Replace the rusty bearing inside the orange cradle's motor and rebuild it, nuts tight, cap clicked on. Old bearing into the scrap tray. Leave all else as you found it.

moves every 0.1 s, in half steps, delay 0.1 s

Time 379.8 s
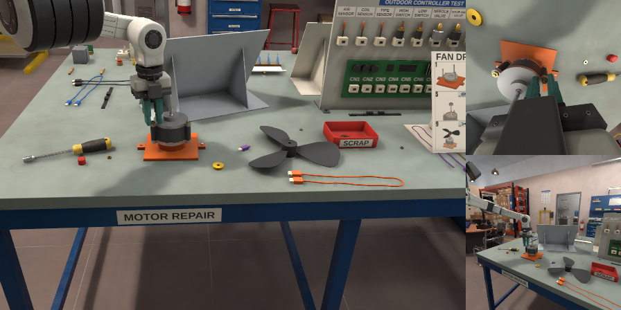C531 R451625501500600500421500439019e383542460

R501502499500390500500
R499500499499390501500e499514496
R497500500499388501500
R500502500500388500500e497514494
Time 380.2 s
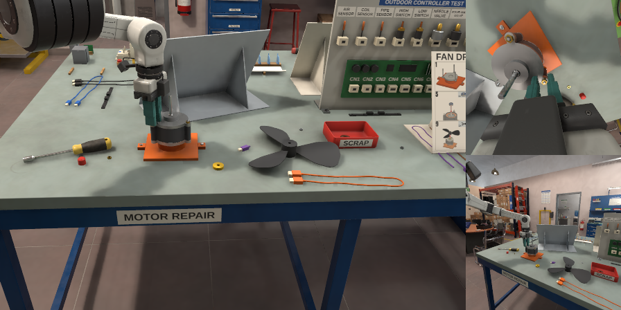C531 R451625500500600500479500402019e383545459

R500500500500390500500
R499500499499390501500
R500500500499390501500e500520494
R500500500499390501500
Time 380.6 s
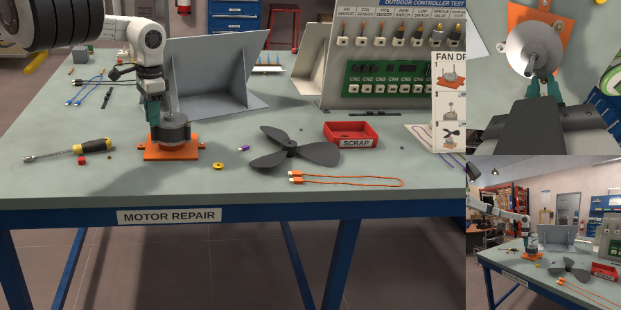C531 R451625501500600500556500417019e382549458

R500500500500390500500
R499500499500390500500e499524490
R500500500500390500500
R500500500500390500500e502520493
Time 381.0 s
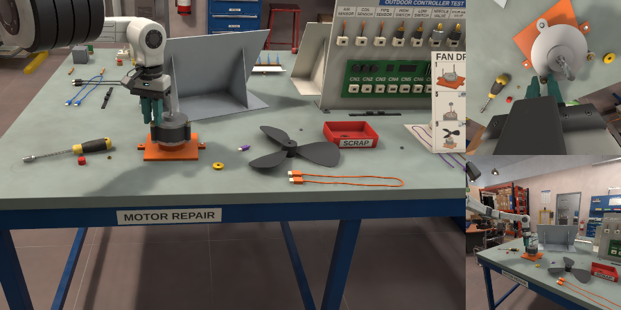C531 R450625501500600500600500493019e382555456

R501500499500390500500
R500500500500390500500
R500500500500390500500e507532490
R500500500500390500500
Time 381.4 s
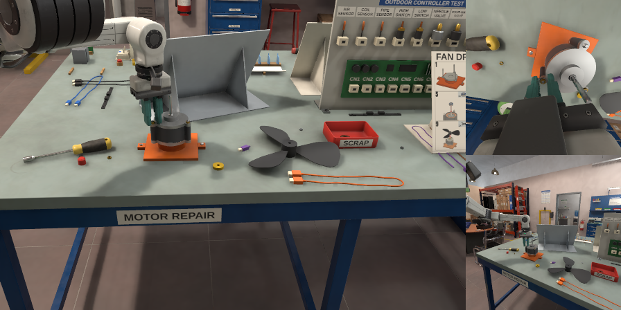C531 R451625500500600500574500567019e383561453

R500500500500390500500e506528489
R500500500499390501500
R500500500499396501500e507528490
R501500499500434500500
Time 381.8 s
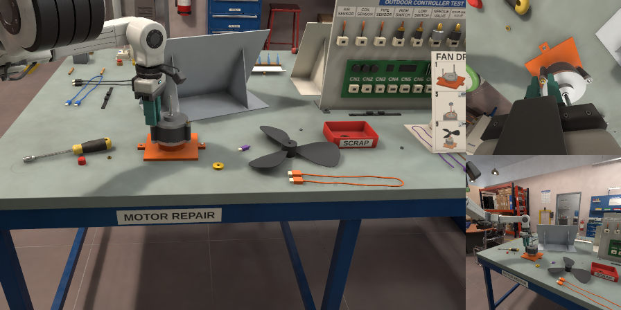C531 R451625501500600500503500600019e385567451

hold
R499500501500496500500
hold
R500500500500500500481
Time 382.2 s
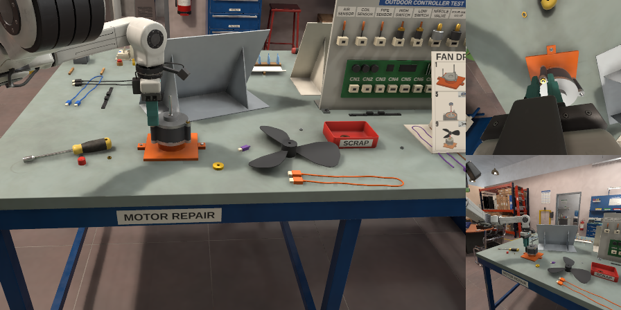C531 R451625501500600500484500599019e385568451

hold
hold
hold
hold
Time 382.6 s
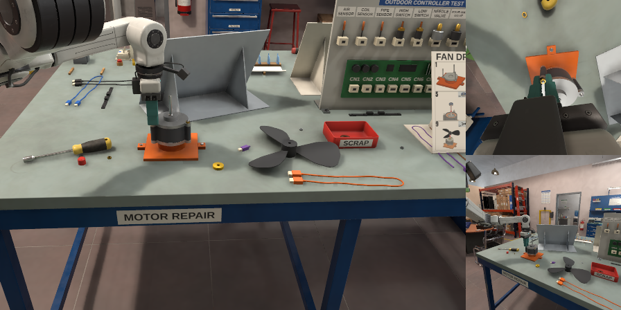C531 R451625500500600500484500599009e385568451

R499500501
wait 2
R499500501500506500500
R499500501501542499500
R499500501501580499500e493474510
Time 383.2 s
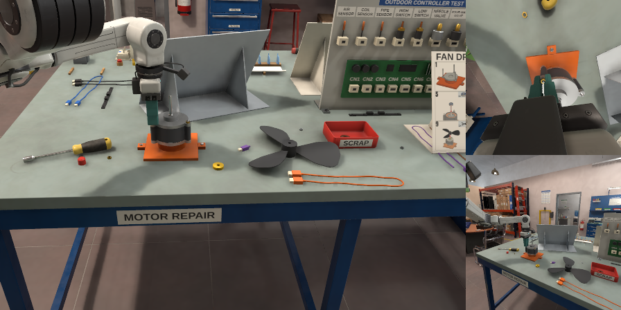C531 R451625500500600499488501599009e384568451

R499500501501598501500
R499500501501602501500
R500500503500602500500e495468513
R500500503500600500500
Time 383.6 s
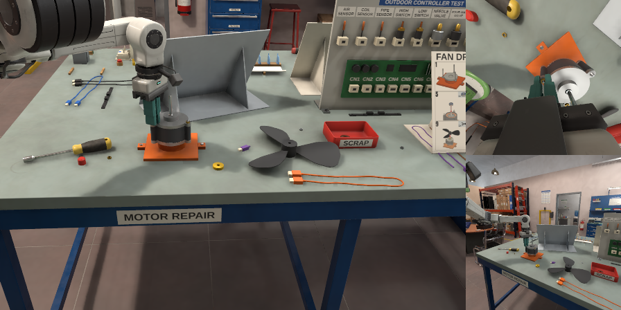C531 R451625500500600499555500584009e383561453

R500500503501588499500
R500500503503576500500e497478508
R500500503503568500500
R500500503501566501500
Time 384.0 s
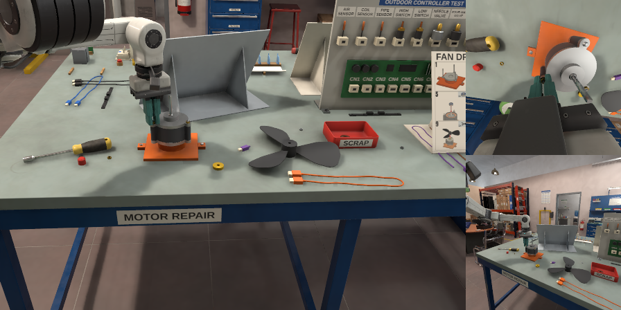C531 R450625500500600499593500538009e382557455

R500500503500566500500
R500500503501568499500e498480507
R500500503503568500500
R501500501503562500500
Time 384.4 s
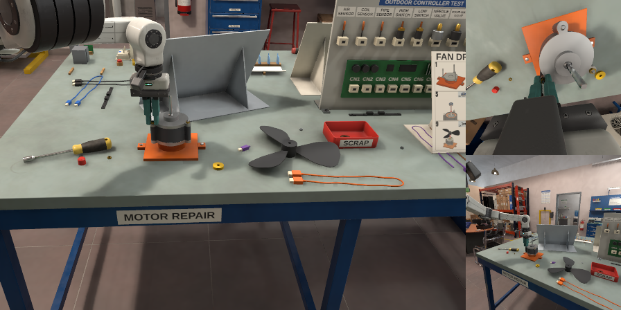C531 R450625500501600499600499492009e382554456

R501500501500540500500
R500500500500518500500
hold
hold
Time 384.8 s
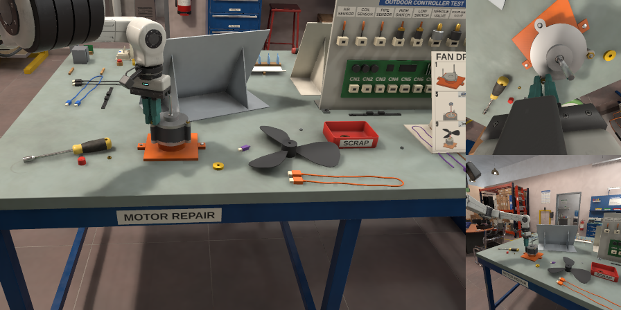C531 R451625501500600500595500469010e382553456

R500500500500500500510
R500500500500500500509
hold
hold
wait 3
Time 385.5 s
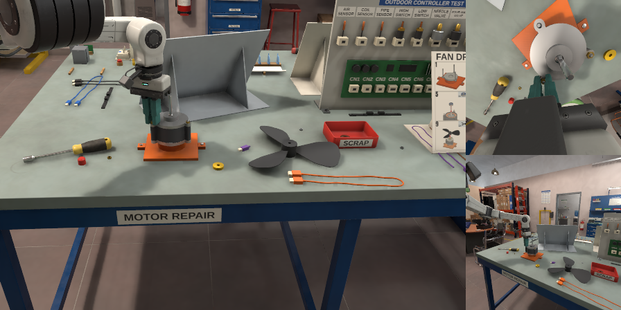C531 R450625501500600500595500469019e382553456

hold
R501496499
R501478499
R499458499500498500500
R489458497500488500500
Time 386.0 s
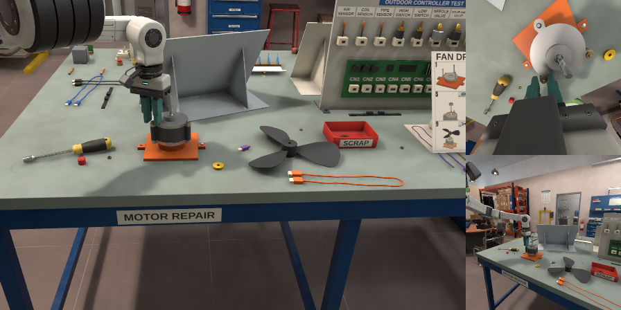C531 R451622501500600500595500469019e381551456

R477472494500478500500e480480488
R472490491500472500500
R469504488500468500500
R469514488500464500500
